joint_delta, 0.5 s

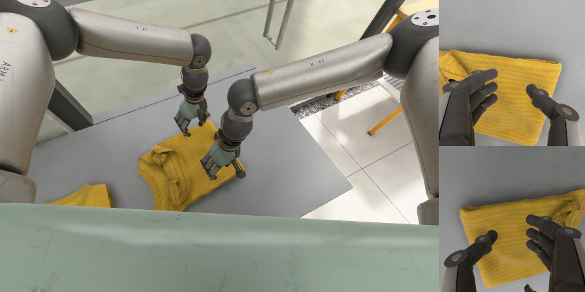R joints 91 15 -114 114 -58 -5 62, 364 16 96, -9 17 -98, -55 81 19, 45, tips 0 -32 145, 23 30 147, 0 30 147, -23 31 147. L joints 93 16 -118 87 -71 5 -76, 527 123 92, -6 13 -99, 56 -82 -14, 45, tips 0 32 145, 23 -30 147, 0 -30 147, -23 -31 147. Torso joints 803. Base. Head 3 62. Camera 120 4 711, 47 2 -88, 5 -100 0

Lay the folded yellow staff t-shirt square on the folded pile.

R511563469480498507423501t500500500i500500500m500500500r500500500 L471383496327504547454501t500500500i500500500m500500500r500500500 T497 B500500500
